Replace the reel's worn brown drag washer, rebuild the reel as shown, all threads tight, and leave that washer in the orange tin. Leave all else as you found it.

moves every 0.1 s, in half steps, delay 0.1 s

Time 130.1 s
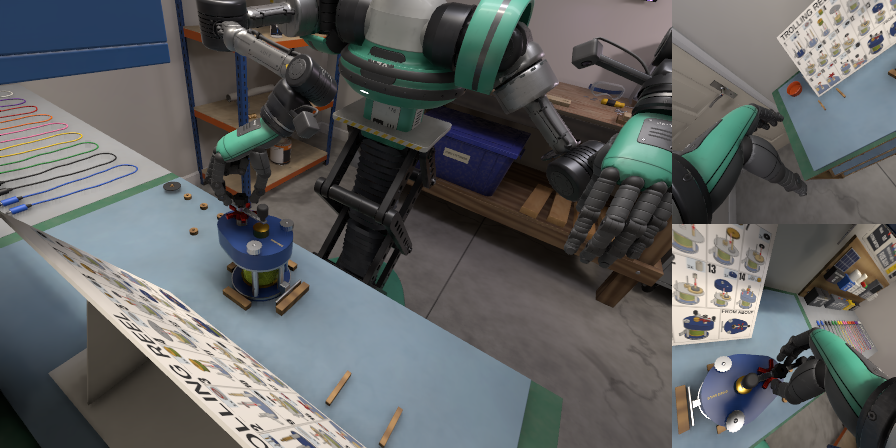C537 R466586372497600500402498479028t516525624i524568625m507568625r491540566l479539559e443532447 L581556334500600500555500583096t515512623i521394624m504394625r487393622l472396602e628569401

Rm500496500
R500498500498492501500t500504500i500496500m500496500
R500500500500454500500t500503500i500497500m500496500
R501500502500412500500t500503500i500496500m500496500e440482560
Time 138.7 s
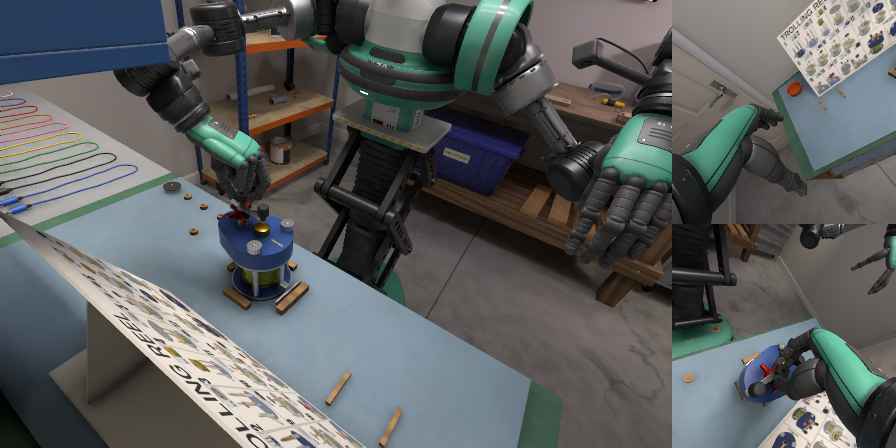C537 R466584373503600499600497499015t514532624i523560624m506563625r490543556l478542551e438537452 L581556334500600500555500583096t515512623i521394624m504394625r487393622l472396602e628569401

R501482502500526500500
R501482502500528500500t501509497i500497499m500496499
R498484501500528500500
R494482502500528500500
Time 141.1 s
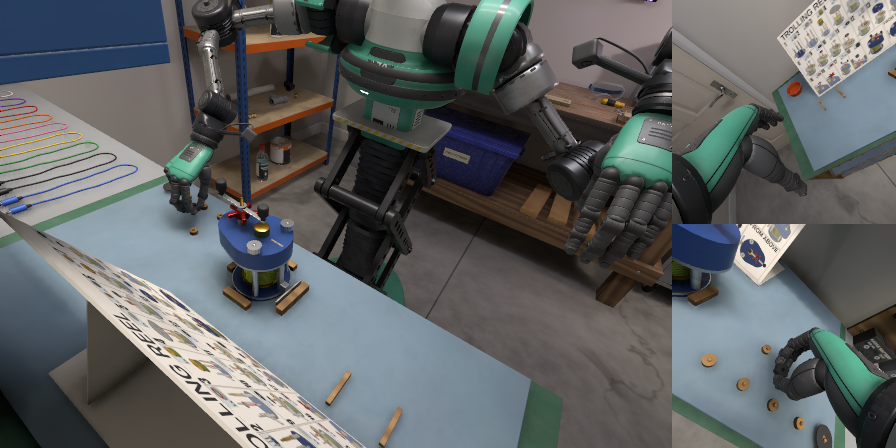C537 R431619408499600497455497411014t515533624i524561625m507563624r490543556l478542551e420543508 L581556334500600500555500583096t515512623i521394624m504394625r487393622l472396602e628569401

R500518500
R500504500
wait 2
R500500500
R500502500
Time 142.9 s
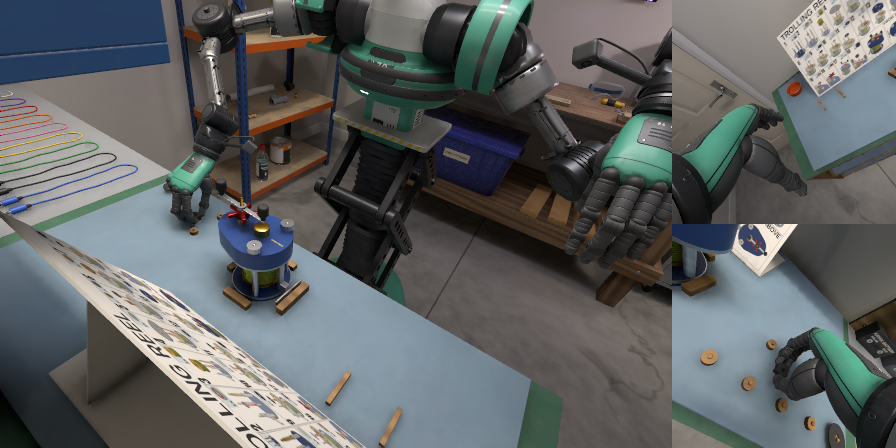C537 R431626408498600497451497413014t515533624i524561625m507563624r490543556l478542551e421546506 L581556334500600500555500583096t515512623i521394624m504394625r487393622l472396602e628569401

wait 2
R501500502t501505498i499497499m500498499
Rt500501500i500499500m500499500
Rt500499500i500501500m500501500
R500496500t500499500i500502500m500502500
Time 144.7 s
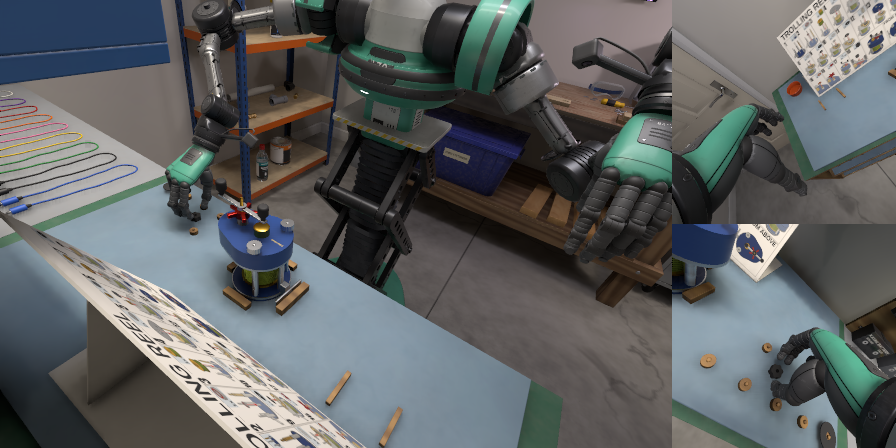C537 R431621408498600497451497413033t515523624i524571625m507571625r490540565l478539559e421544508 L581556334500600500555500583096t515512623i522395624m505394625r488408623l473402605e628569401

Lr502513464l504525456
Lr501501488l500503475
Lr500500498l500500492
L496500501500502500500t500498501i500506501m500503500r500500496l500499495
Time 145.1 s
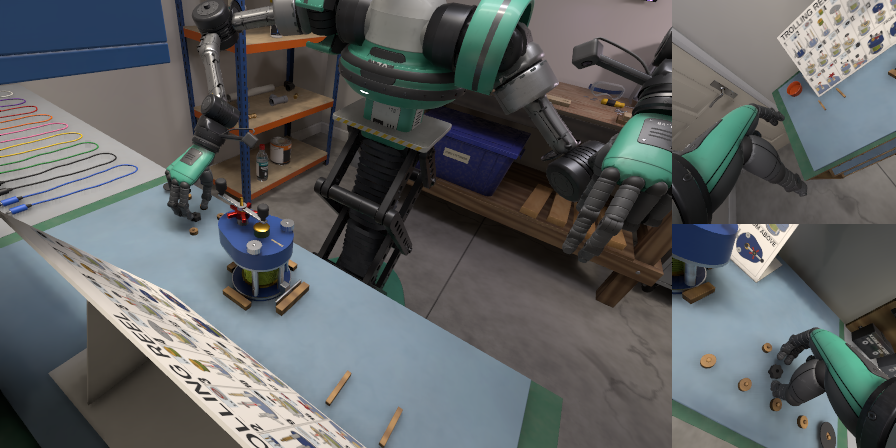C537 R431621408498600497451497413033t515523624i524571625m507571625r490540566l478539559e420544508 L581556334500600500555500583096t515512623i523394624m506394625r490460570l479462564e628569401

L478500509500508500500t500492501i500511501m500508500e516484502
L453498517500516500500t500489501i501514500m500512500e521476498
L427500527500524500500t500488501i501512500m500512500
L408500534501530502500t500488500i500512500m500512500
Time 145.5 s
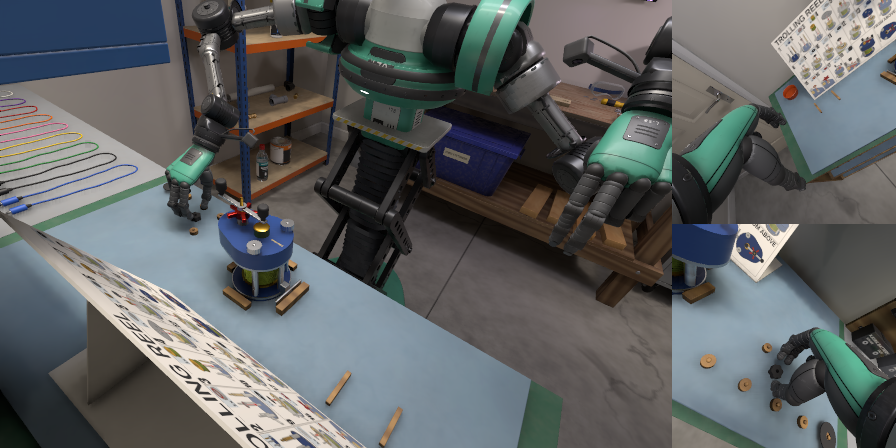C537 R431621408498600497451497413033t515523624i524571625m507571625r490540566l478539559e421544508 L576556336500600500560500580085t515504624i523406625m506402625r490460566l478461560e630566401

L399500538501534502500t500488500i500513500m500512500
L394498537499534503500t500488500i500512500m500512500
L393498538499536503500t500489500i500512500m500512500
L395498539501536502500t500490500i500505500m500512500
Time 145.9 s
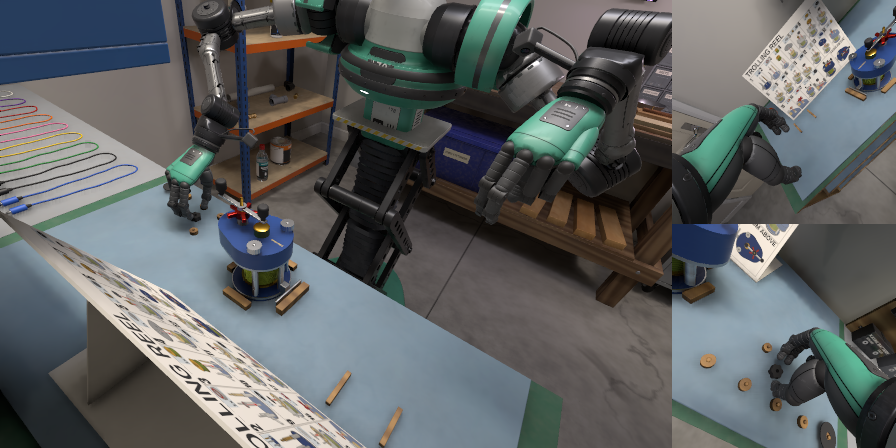C537 R431621408498600497451497413033t515523624i524571625m507571625r490540566l478539559e421544508 L555556343500600500577500564055t515490625i524422625m506418625r490460566l478461559e628561395

L394498537501536504500t500490500i500504500m500505500
L393498538500536504500t500497500i500502500m500505500e433506456
L393500538500536504500t500497500e417516458
L393500538499534503500t500496499i500503499m500503499
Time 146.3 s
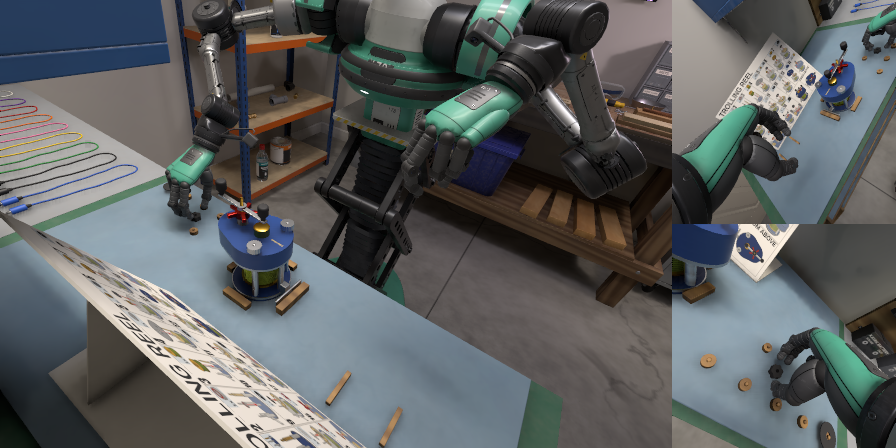C537 R431621408498600497451497413033t515523624i524571625m507571625r490540566l478539559e421544508 L533556352500600500591500541035t515478625i524429625m506428625r490460566l478461559e619558385

L393498538499534503500t501485497i499507499m500507498r500499498l501500498
L393496540499536503500t500499500i500499500m501500500r500499500l501500500
L393498540499536503500i500497501m500498501r500500501
L393498538499536503500l500500501
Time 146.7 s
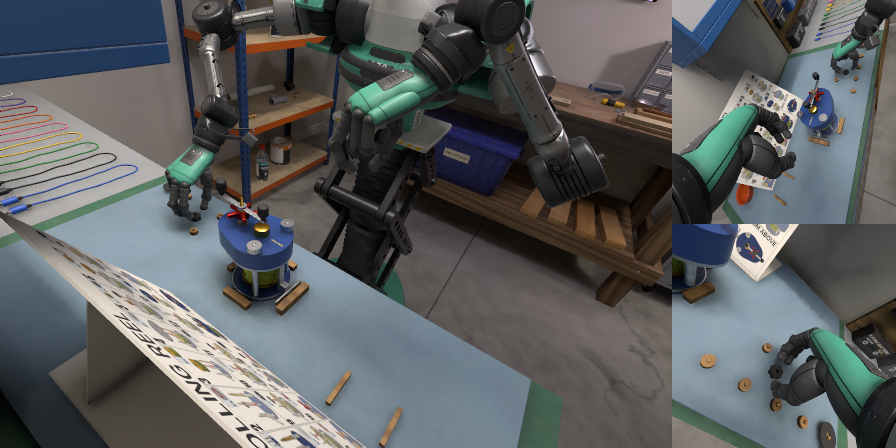C537 R431621408498600497451497413033t515523624i524571625m507571625r490540566l478539559e420544508 L510556360499600500599501517021t516470623i523434625m506434624r490460565l479461558e599560377

L393500538501536504500
L393504538501536504500
L395514539499536503500
L397526539499538503500
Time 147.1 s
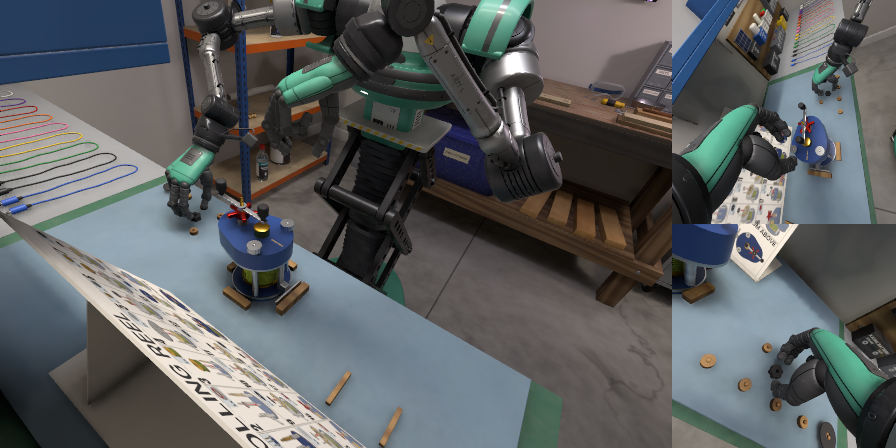C537 R431621408498600497451497413033t515523624i524571625m507571625r490540566l478539559e420544508 L491556367499600501600502494031t515476624i524430626m506430625r490460566l479461559e578559375

L403544536499538503500
L412558533499538503500
L423568528499536503500
L434570524499532503500
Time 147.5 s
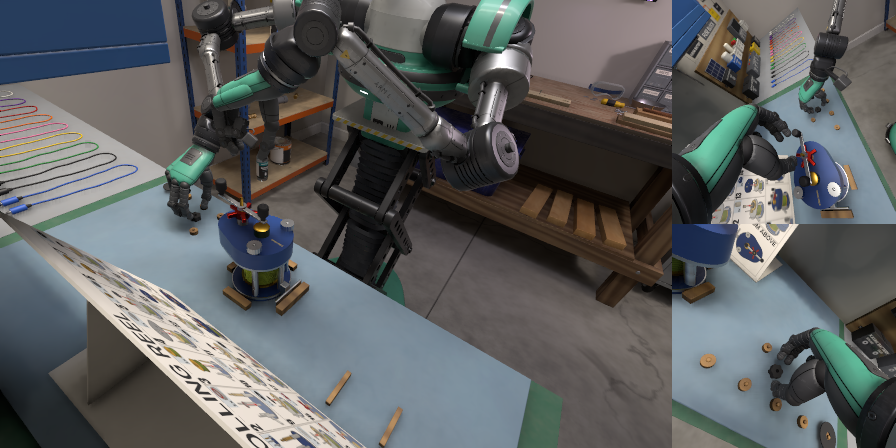C537 R431621408498600497451497413033t515523624i524571625m507571625r490540566l478539559e420544508 L469564374499600502594502467031t515476624i524430626m506430625r490460566l479461560e561558378

L449558518499524503500
L465538514499516503500
L483518507499510503500
L494506502
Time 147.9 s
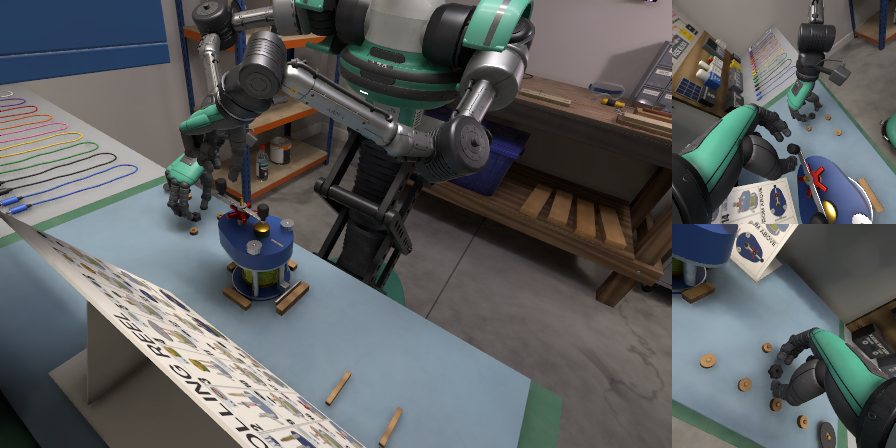C537 R431621408498600497451497413033t515523624i524571625m507571625r490540566l478539559e420544508 L456578379498600502585502447031t515476624i524430626m506430625r490460566l479461560e551558383

hold
hold
L501510497
L504522494
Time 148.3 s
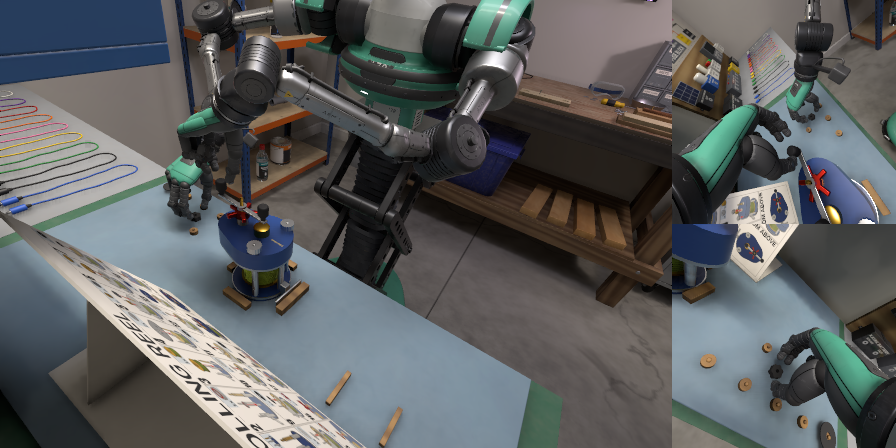C537 R431621408498600497451497413033t515523624i524571625m507571625r490540566l478539559e420544508 L455578379498600501584503445031t515476624i524430626m506430625r490460566l479461560e551558383

L505526496503500501500
L502524499t500497500i500504500m500503500
L500514500500500500500t500491500i500509500m500508500
Lt500495500i500505500m500504500
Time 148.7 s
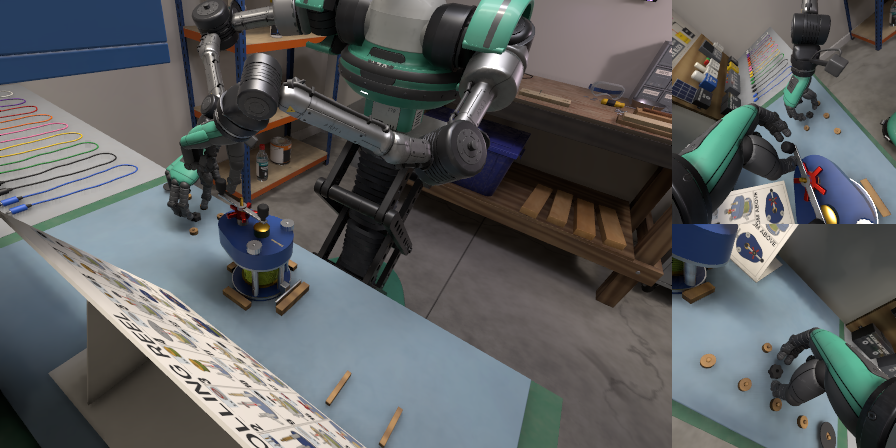C537 R431621408498600497451497413033t515523624i524571625m507571625r490540566l478539559e420544508 L456583379497600502584504445030t515476624i524431626m506431625r490460566l479461560e552561384

Lt500493499i500504499m500503499r500500499l500500499
Lt500499500i500503500m500502500r499500500l500500501
Lt500497500i500505500m500505500l500500501
Lt500497500
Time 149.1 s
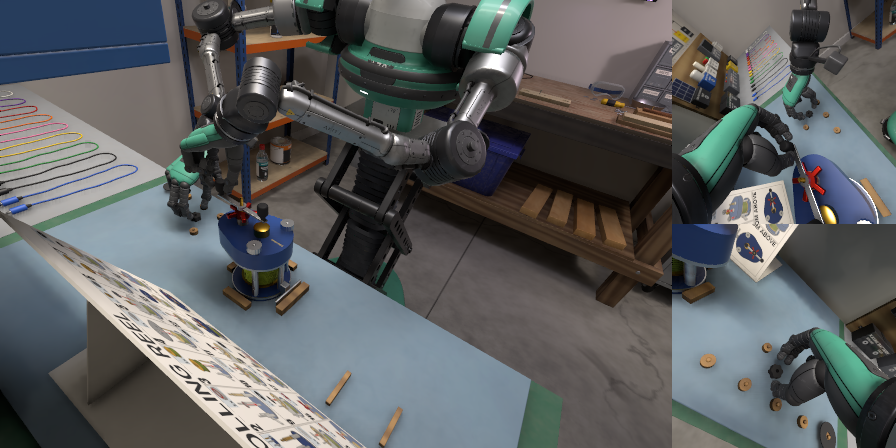C537 R431621408498600497451497413033t515523624i524571625m507571625r490540566l478539559e420544508 L456584379497600502584503445016t515468624i524438625m506437625r490460566l479461559e552561384

Lt500499500i500502500m500501500
Lt501492497i499504498m500503498r501500498l500500498
Lt501484494i498508497m500507496r501500497l501500497
Lt502480492i498510496m500509495
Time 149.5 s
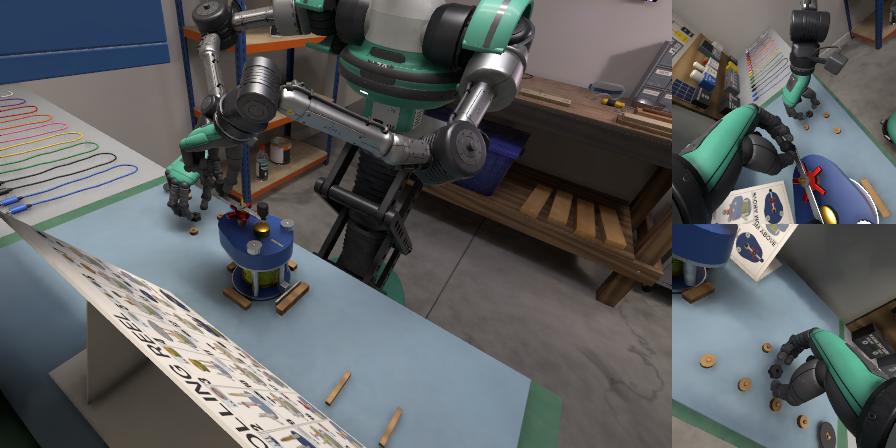C537 R431621408498600497451497413033t515523624i524571625m507571625r490540566l478539559e420544508 L456584379497600502584503445012t515467624i524441626m506439625r490460566l478461560e552561384

Lt501488496i499506498m500506498r500500497l501499497
Lr500500497
Lr500500497l500500498
L500496500r500500497l500500498
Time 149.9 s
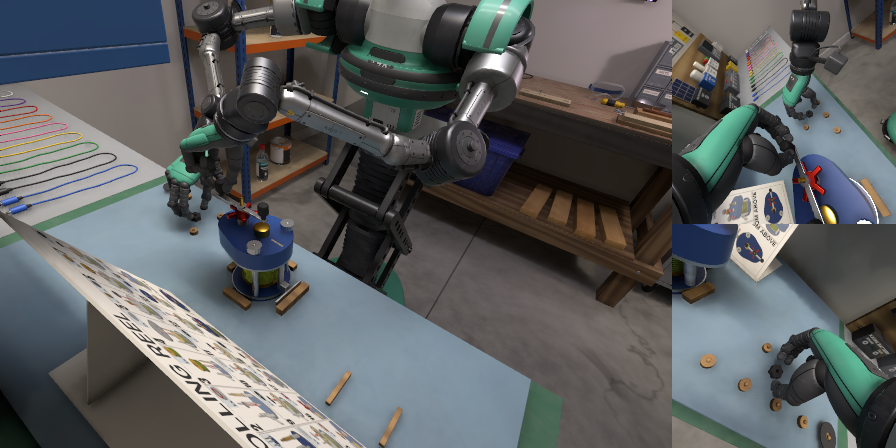C537 R431621408498600497451497413033t515523624i524571625m507571625r490540566l478539559e420544508 L456584379497600502584503445010t516466623i523441625m506439625r490460562l479460556e552561384

L500490500
L500486500r500499497l500499498
L500484500
L500484500
